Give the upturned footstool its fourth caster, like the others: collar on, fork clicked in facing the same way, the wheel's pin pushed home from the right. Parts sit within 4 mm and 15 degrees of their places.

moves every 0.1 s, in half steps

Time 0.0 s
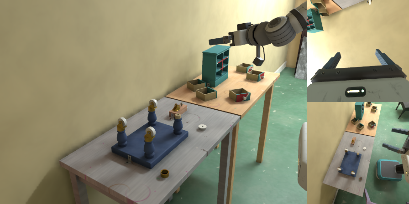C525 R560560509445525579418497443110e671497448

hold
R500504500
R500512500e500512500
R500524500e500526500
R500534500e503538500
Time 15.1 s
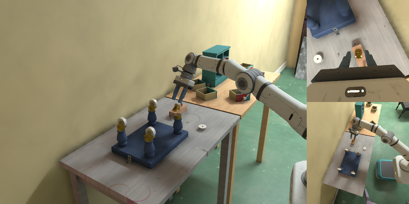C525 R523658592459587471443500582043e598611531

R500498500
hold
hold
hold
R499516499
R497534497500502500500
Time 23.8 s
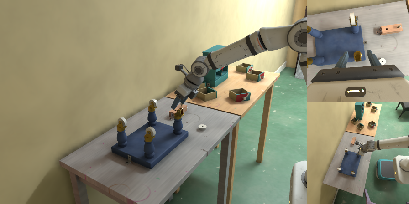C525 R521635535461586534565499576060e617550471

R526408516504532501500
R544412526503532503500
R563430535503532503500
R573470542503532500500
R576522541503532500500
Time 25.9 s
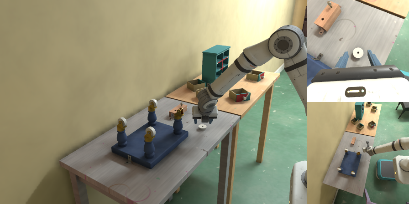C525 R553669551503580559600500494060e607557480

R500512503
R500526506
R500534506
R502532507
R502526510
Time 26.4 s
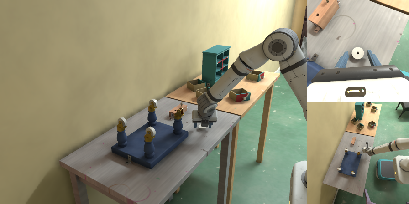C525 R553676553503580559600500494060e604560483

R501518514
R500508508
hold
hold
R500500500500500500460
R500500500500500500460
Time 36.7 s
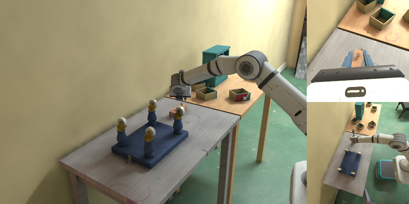C525 R531659603512569571599500484033e589584505

hold
R503510503
R503522506
R503530508
R502526510
R503520511
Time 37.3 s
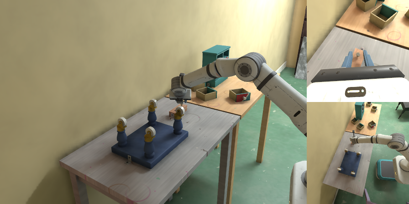C525 R532665605512569571599500484033e588587507

R502514513
R503508508
hold
hold
R499498499500500500467
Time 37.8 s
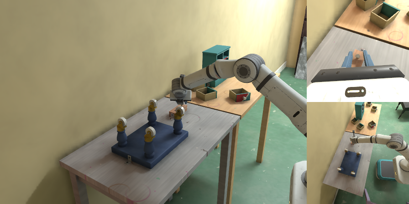C525 R532666606512569571599500484033e588588508

hold
R500500500
hold
hold
hold
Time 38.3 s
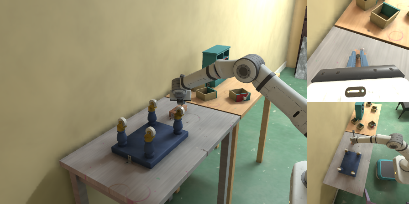C525 R532666606512569571599500483012e588588508

hold
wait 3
R500492500
R500482500
R500468500
R500462497499500501500
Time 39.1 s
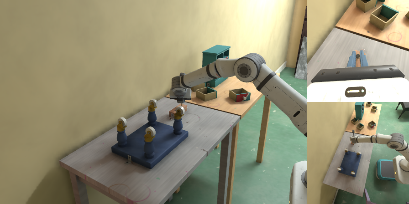C525 R532663606512569571599500484012e589587507

R502460486490502505500
R503464473479506508500
R502470462471508511500
R501476455465508515500
R502480450464508516500
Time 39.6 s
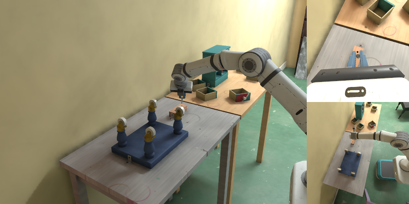C525 R532655599509582557598504479012e592581505

R502480450464508516500
R503484449463510515500
R503486449463510515500
R502486448463508515500
R503488446464508516500
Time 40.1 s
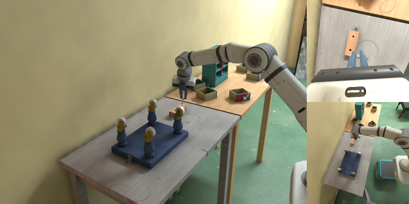C525 R533651587501595530595509470012e597577505

R503488446464510516500
R501488445463510515500
R500488446463508515500
R500490446463508515500
R501490445464510516500
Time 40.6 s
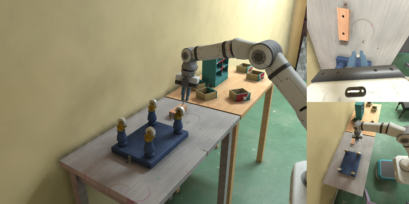C525 R533648573489599499591510460012e602575506

R501490445465510515500
R501490445464508513500
R501490445463508515500
R500492443463508515500
R500490446464510516500
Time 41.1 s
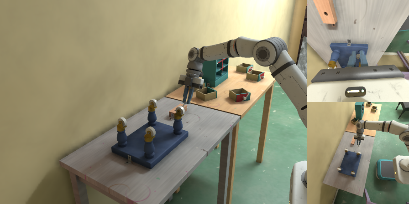C525 R533646557473590467586506449012e606572507

R497490446464510516500
R497490446464508516500
R499492450470506513500
R499494459475506510500
R499496475
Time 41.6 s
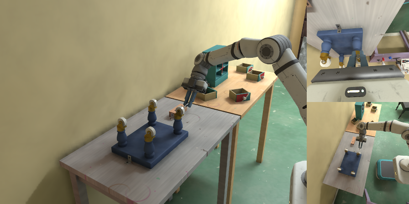C525 R533644545460574446581501442012e609570507

hold
R500498497500500500500
hold
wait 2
R496500496
R491500489500498500500
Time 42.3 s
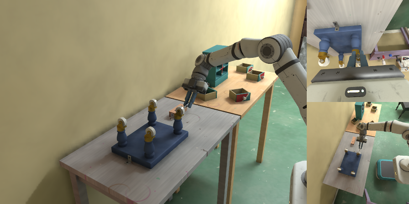C525 R532644543459573445581501441012e609570506

R489500485
R489500485
R491500486
R492500488
R492500488
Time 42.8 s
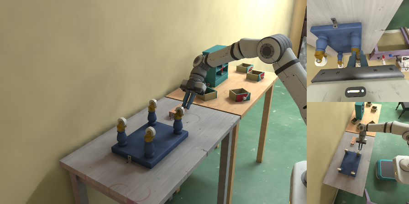C525 R530644540460573445581501442012e608569505

R489500482
R483502477
R480502471
R477502466
R476502464
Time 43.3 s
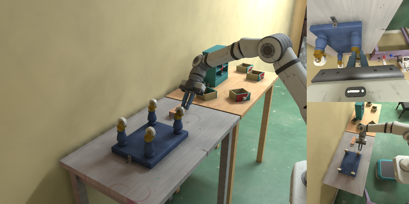C525 R529644538460573445581501441013e608568503

R476502464
R477504466
R477504466
R477504466
R481502470
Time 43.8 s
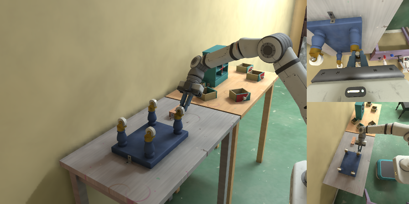C525 R526644535460574446581501441012e607568501

hold
R486502477
R491500483
R495500490
R500500497
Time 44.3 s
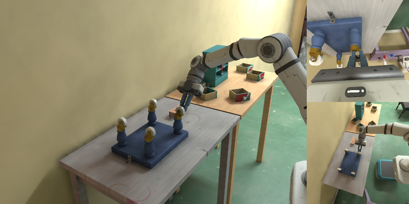C525 R526644535460574446581501441012e607568502

R501500499
hold
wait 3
R501500499500500500510
hold
hold
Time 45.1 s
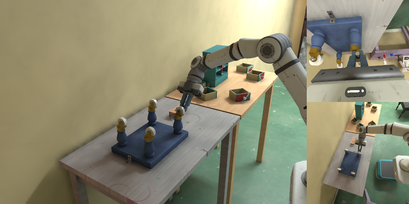C525 R526644535459573445581501441012e607568502

hold
hold
hold
R506498508
R517500523
R524500536500502500500
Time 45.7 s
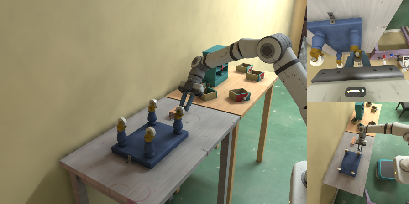C525 R528644537459573445581501442022e607568503

R527500538
R520500529
R511500512
hold
hold
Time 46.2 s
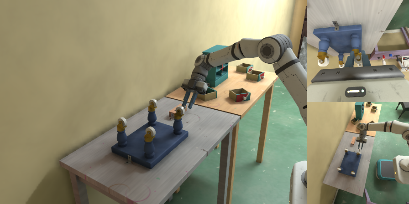C525 R532644542459573445581501441022e609569506

R500500500500500500478
hold
hold
hold
hold
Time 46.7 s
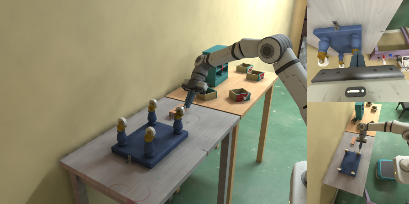C525 R532644542459573445581501441000e609570506

hold
R497498497
R491498489
R486500482
R486500479
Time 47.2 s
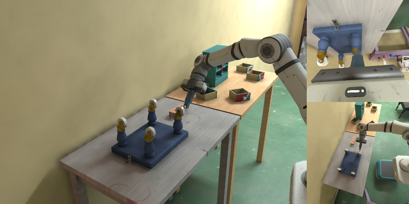C525 R531644542459573445581501441000e609569505

R482500473
R476502464
R471504458
R474504460
R471502458
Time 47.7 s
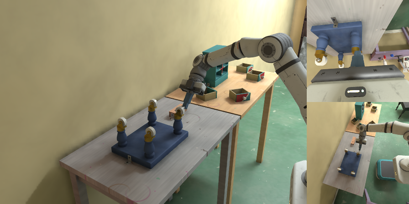C525 R529643539459573446580501440000e608568503

R466504454
R476504464
R488504478
R495502490
R501504501
